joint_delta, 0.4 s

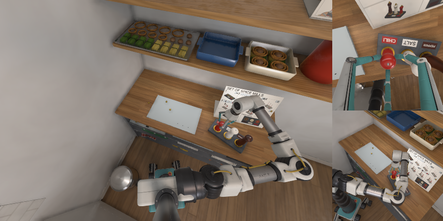R joints 63 93 -56 105 -88 95 -8, 386 -483 137, 0 0 -100, -93 -36 0, 49, tips 0 -30 199, 27 16 200, -27 17 199. Torso joints 363. Base. Camera 67 -18 1010, 48 -4 -87, -10 -100 -1

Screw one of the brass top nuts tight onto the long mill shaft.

R521487532492507553500510t500493500i505502500m496502500
